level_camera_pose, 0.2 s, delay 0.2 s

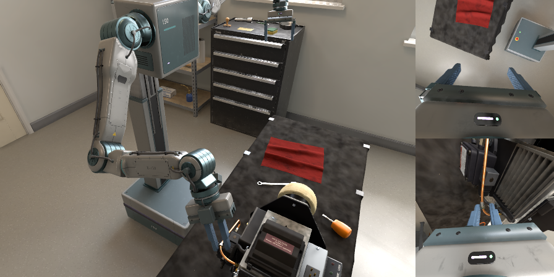R 33 590 342, 28 81 -51, 92 -38 -11, 21. L 342 353 1260, 5 96 -29, -96 12 24, 110. Camera 776, 0 60 80, 100 0 0
R508648335528581449592462489021 L586588565505596471404512524110

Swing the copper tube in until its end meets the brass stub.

R507648336528581449592461489020
